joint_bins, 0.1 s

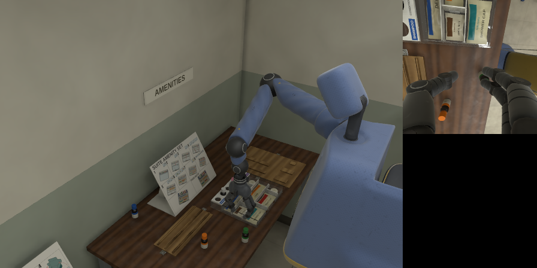R joints 93 36 -116 133 -70 -11 4, 486 -141 121, -6 0 -100, -100 0 6, 50, tips 0 -37 177, 15 36 178, -15 36 178. Torso joints 873. Base. Camera -95 1083 1365, 47 -72 -52, -84 -55 0

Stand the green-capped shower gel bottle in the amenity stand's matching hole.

126 122 129 132 127 126 136 84 128 128 128 128 128 128 128 128 128 128 128 128 128
